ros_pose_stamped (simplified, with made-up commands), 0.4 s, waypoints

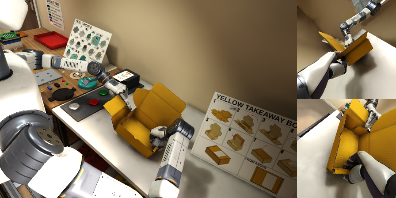R 524 -114 827, 0 4 -100, -1 100 4, 11, tips 12 34 124, 21 56 124, 4 64 126, -12 69 122, -25 69 109. L 491 135 907, 14 -34 -93, -34 86 -37, 0, tips 32 -83 89, 29 -112 120, 5 -39 62, -10 -38 59, -22 -38 54. Base. Camera 72 -609 1575, 50 64 -59, 81 -58 6
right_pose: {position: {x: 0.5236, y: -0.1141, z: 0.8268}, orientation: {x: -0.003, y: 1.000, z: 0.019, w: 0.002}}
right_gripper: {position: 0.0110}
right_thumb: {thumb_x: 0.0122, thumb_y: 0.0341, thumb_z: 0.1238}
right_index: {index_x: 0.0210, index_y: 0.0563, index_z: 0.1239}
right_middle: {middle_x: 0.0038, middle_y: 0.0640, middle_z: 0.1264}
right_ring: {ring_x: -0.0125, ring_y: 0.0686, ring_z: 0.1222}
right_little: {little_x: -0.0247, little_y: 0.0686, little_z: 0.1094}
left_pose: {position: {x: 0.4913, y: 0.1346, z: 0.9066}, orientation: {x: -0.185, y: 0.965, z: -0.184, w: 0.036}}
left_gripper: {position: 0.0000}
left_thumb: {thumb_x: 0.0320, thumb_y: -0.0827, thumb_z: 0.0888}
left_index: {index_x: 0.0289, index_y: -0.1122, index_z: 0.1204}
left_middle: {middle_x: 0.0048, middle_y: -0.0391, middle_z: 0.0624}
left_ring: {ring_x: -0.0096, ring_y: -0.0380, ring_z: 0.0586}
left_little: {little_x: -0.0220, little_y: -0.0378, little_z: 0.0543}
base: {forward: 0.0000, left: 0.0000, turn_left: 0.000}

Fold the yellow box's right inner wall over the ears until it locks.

right_pose: {position: {x: 0.5242, y: -0.1161, z: 0.8244}, orientation: {x: 0.002, y: 1.000, z: 0.009, w: 0.000}}
right_gripper: {position: 0.0000}
right_thumb: {thumb_x: 0.0113, thumb_y: 0.0413, thumb_z: 0.1218}
right_index: {index_x: 0.0210, index_y: 0.0569, index_z: 0.1252}
right_middle: {middle_x: 0.0042, middle_y: 0.0557, middle_z: 0.1235}
right_ring: {ring_x: -0.0121, ring_y: 0.0654, ring_z: 0.1218}
right_little: {little_x: -0.0279, little_y: 0.0692, little_z: 0.1092}
left_pose: {position: {x: 0.5084, y: 0.1834, z: 0.9056}, orientation: {x: -0.138, y: 0.970, z: -0.199, w: 0.027}}
left_thumb: {thumb_x: 0.0303, thumb_y: -0.0830, thumb_z: 0.0855}
left_index: {index_x: 0.0289, index_y: -0.1082, index_z: 0.1214}
left_middle: {middle_x: 0.0056, middle_y: -0.0392, middle_z: 0.0625}
left_ring: {ring_x: -0.0096, ring_y: -0.0381, ring_z: 0.0587}
left_little: {little_x: -0.0217, little_y: -0.0369, little_z: 0.0549}
base: {forward: 0.0001, left: -0.0006, turn_left: 0.000}
